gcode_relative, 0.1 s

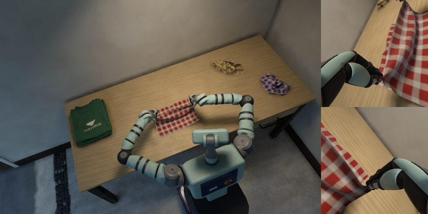R 591 -126 909, 4 0 -100, 99 9 4, 0, tips 11 39 105, 18 40 105, 3 42 107. L 591 172 910, 2 -2 -100, -77 64 -3, 0, tips 11 -38 103, 19 -42 105, 4 -37 105. Base. Camera -209 297 2394, 50 -11 -86, -36 -93 -9

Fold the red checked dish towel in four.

T1 G91 G1 X7.8 Y0.0 Z-7.7
T2 G91 G1 X8.0 Y-0.4 Z-7.2 A-0.1 B0.3 C-0.6 S0.0
